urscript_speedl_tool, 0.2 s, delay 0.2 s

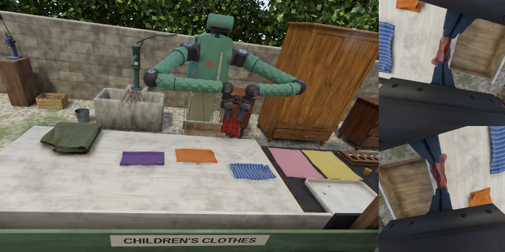R 339 567 1201, 23 97 -5, 9 -8 -99, 3. L 417 567 1207, -21 97 -9, -8 8 99, 3. Base. Camera 1565, 6 48 87, 99 -12 0

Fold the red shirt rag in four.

speedl(in_tool([-0.014, 0.160, 0.002, 0.05, 0.01, -0.01]), a=5) # right
rq_move(243) # right
speedl(in_tool([0.013, -0.162, 0.012, -0.05, 0.01, -0.01]), a=5) # left
rq_move(255) # left
set_base([0.000, 0.000, 0.00])
